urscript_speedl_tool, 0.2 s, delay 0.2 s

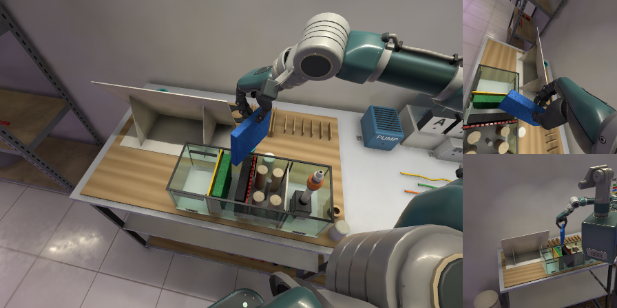R 48 383 386, 1 100 0, -75 1 66, 15, tips 15 30 124, 23 59 125, 6 60 125, -10 43 56, -22 42 51. Base. Head -28 54. Camera 706, 0 81 58, 100 0 0

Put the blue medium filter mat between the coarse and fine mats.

speedl(in_tool([0.111, 0.014, 0.000, 0.01, 0.00, -0.71]), a=5)
rq_move(255)
set_thumb([0.000, 0.000, 0.000])
set_index([0.000, 0.000, 0.000])
set_middle([0.000, 0.000, 0.000])
set_ring([0.000, 0.000, 0.000])
set_little([0.000, 0.000, 0.000])
set_base([0.000, 0.000, 0.00])
set_head([0.00, 0.00])
